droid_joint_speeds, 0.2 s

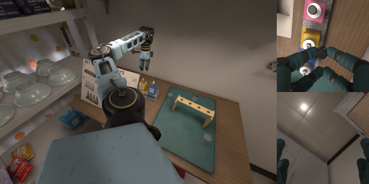R joints 123 31 -109 71 -63 99 128, 536 -189 354, 0 0 -100, 0 100 0, 112, tips 19 -66 131, 19 66 131, -19 66 131, -19 -66 131. L joints 91 108 -84 74 -92 96 30, 251 697 201, 0 0 -100, 45 89 0, 10, tips 18 12 131, 19 -14 130, -19 -5 130, -19 6 130. Torso joints 719. Base. Head 77 45. Camera 70 82 602, 15 69 -70, 98 -22 0

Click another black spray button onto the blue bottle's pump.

[0.01, -0.01, 0.00, -0.02, 0.00, 0.01, -0.01, 0.00, 0.000, 0.000, 0.000, 0.000, 0.000, 0.000, 0.000, 0.000, 0.000, 0.000, 0.000, 0.000, 0.04, -0.02, -0.03, 0.20, 0.03, 0.03, 1.72, 1.00, 0.000, 0.000, 0.000, 0.000, 0.000, 0.000, 0.000, 0.000, 0.000, 0.000, 0.000, 0.000, -0.006, 0.000, 0.000, 0.00, 0.00, 0.00]
